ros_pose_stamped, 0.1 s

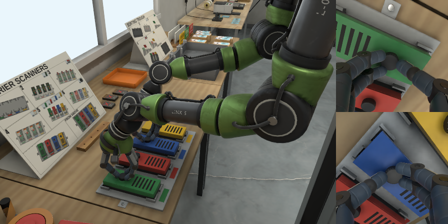R 497 -40 52, -2 -2 -100, -62 -79 3, 12, tips 0 -15 144, 12 13 145, -12 16 146. L 496 150 52, -3 -1 -100, 94 33 -3, 12, tips 0 14 144, 12 -17 146, -12 -14 145. Base. Camera 173 670 623, 28 -81 -52, -95 -32 0
right_pose: {position: {x: 0.4966, y: -0.0403, z: 0.0524}, orientation: {x: 0.945, y: -0.327, z: -0.004, w: 0.013}}
right_gripper: {position: 0.0123}
right_thumb: {thumb_x: 0.0000, thumb_y: -0.0148, thumb_z: 0.1441}
right_index: {index_x: 0.0115, index_y: 0.0133, index_z: 0.1453}
right_middle: {middle_x: -0.0115, middle_y: 0.0158, middle_z: 0.1464}
left_pose: {position: {x: 0.4964, y: 0.1499, z: 0.0523}, orientation: {x: -0.580, y: -0.815, z: 0.011, w: 0.011}}
left_gripper: {position: 0.0123}
left_thumb: {thumb_x: 0.0000, thumb_y: 0.0142, thumb_z: 0.1442}
left_index: {index_x: 0.0115, index_y: -0.0168, index_z: 0.1464}
left_middle: {middle_x: -0.0115, middle_y: -0.0136, middle_z: 0.1455}
base: {forward: 0.0000, left: 0.0000, turn_left: 0.000}

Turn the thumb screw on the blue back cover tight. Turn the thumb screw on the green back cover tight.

right_pose: {position: {x: 0.4954, y: -0.0409, z: 0.0517}, orientation: {x: 0.942, y: -0.336, z: -0.005, w: 0.013}}
right_gripper: {position: 0.0000}
right_thumb: {thumb_x: 0.0000, thumb_y: -0.0088, thumb_z: 0.1421}
right_index: {index_x: 0.0115, index_y: 0.0093, index_z: 0.1434}
right_middle: {middle_x: -0.0115, middle_y: 0.0099, middle_z: 0.1444}
left_pose: {position: {x: 0.4945, y: 0.1500, z: 0.0516}, orientation: {x: -0.583, y: -0.812, z: 0.011, w: 0.010}}
left_gripper: {position: 0.0000}
left_thumb: {thumb_x: 0.0000, thumb_y: 0.0082, thumb_z: 0.1423}
left_index: {index_x: 0.0115, index_y: -0.0108, index_z: 0.1444}
left_middle: {middle_x: -0.0115, middle_y: -0.0095, middle_z: 0.1435}
base: {forward: -0.0001, left: 0.0002, turn_left: 0.000}
